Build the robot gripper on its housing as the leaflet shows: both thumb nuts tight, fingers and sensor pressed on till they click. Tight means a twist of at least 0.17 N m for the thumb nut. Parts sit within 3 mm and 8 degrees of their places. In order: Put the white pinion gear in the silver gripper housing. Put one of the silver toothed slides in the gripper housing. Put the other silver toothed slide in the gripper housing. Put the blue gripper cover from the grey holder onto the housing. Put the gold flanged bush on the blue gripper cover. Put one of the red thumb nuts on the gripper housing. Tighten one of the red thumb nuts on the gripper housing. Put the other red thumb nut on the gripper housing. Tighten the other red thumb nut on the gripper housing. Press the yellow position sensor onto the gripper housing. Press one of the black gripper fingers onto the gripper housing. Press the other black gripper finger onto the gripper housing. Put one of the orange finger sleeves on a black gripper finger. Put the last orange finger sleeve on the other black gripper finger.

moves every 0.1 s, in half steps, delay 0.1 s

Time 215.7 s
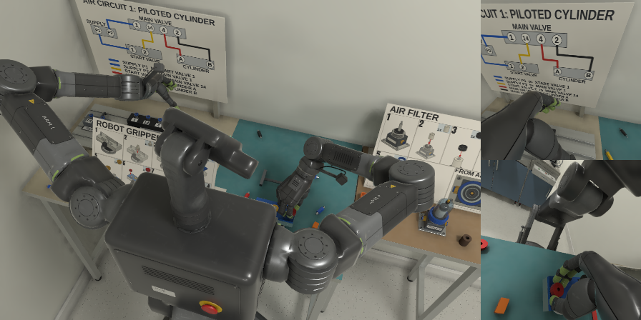C550 R541772419500600499427500431019t515529625i524562626m506563625r490541566l479539559e598691385 L448726499557581513522500402096t515512623i521394624m504394625r487393622l472396602e374651421

R500498500501516502500t501512497m500496498l501500497e509494488
R499498498503542500500r500500497l501501497
R500498497502572499500r500500497l501501497
R500498497500598500500e542492429
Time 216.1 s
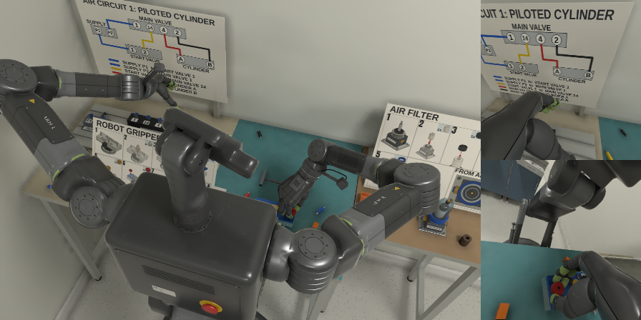C550 R542772420501600500408500462017t514530624i525561625m506563625r490541561l479540555e603691379 L448726499557581513522500402096t515512623i521394624m504394625r487393622l472396602e374651421

R502498499500606500500t502510498r500500497l500500498
R500498500501602502500e532476433
R500498500501594502500t503510498r500501497l500500498
R500498500501576502500
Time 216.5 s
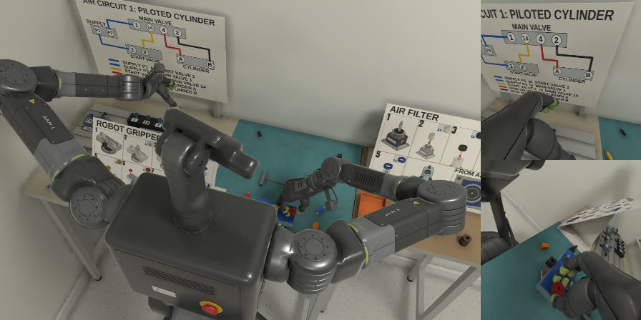C550 R542772419500600500403500524017t514530624i525561625m506563625r490541559l479540553e610686366 L448725498557581513522500402096t515512623i521394624m504394625r487393622l472396602e374651422

R500498500500560500500
R500498500500550500500t502512497i498493498m500495499r499501498l500501499e504478489
R499498498500546500500t502510497i498494498m500496499e506506481
R499498498500550500500e513542458
